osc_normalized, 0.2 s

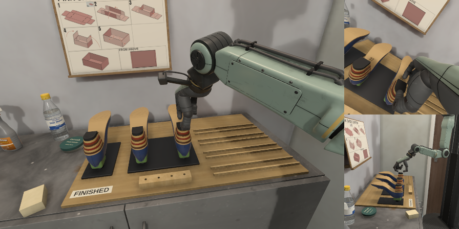R 554 40 161, 5 10 -99, 93 -37 1, 24, tips 22 26 129, 22 86 131, 8 52 89, -14 49 79. Base. Camera 144 282 423, 80 -41 -43, -47 -88 -5

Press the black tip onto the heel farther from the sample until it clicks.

[-0.005, -0.002, -0.005, -0.022, -0.012, 0.000, 0.68, -0.002, 0.020, 0.000, -0.002, -0.026, 0.000, 0.000, 0.000, 0.000, 0.000, 0.000, 0.000, 0.000, 0.000, 0.000]
